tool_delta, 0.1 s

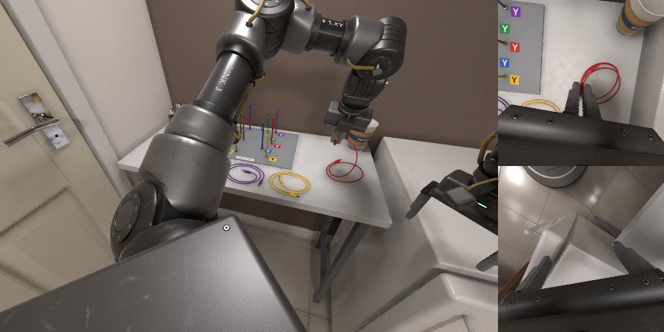R 376 344 209, 0 100 0, -48 0 88, 110. L 277 328 539, 7 94 33, 92 7 -39, 8. Camera 1251, 0 63 77, 100 0 0

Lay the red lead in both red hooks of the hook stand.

R500500500 L524455480508498534492
